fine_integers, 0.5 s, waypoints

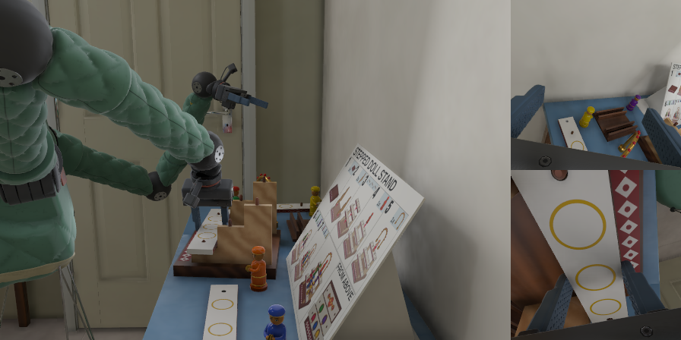R 466 -367 77, 16 30 -94, -88 48 0, 54. L 750 26 323, 55 -79 -26, -78 -60 15, 110. Camera 119 -1446 468, 38 90 -22, 92 -39 -1
46578,-36712,7689,-14439,24352,2527,5437,75008,2625,32334,19208,-8151,13549,11000

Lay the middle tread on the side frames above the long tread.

46615,-36684,7510,-14447,24359,2547,6737,75005,2622,32379,19194,-8148,13564,11000
